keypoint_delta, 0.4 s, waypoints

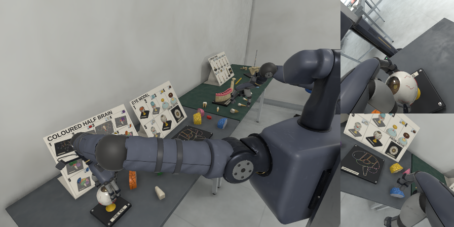R 362 468 978, 0 100 0, -68 0 73, 69, tips 15 5 124, 24 88 125, 6 89 125, -10 40 66, -21 40 59. L -271 626 544, 0 100 1, -84 -1 55, 71, tips 15 -3 124, 23 -89 125, 5 -89 125, -10 -41 57, -21 -41 52. Base. Camera 730, -2 47 88, 100 4 0

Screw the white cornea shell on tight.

R500500498505500499497500504t500500500i500499500m500501500r500500500l500500500 L501499501569501524430500471t500480500i499510500m500507500r499499499l500500500 B500500500
